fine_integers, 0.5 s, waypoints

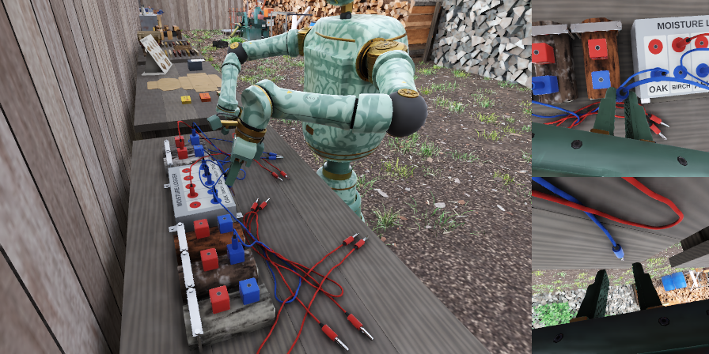R 307 -290 59, -56 -50 -66, 66 -76 1, 31. L 539 338 185, 36 -11 -93, -31 -95 -1, 12. Base. Camera 675 979 578, -29 -81 -51, -94 33 0
30725,-28958,5923,24523,9069,-11076,3097,53922,33809,18541,29981,-4733,5876,1247,0,0,0

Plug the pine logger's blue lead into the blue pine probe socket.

30611,-28750,5542,24308,9210,-11190,3098,55657,36267,15694,29514,-243,10717,0,-2,10,1
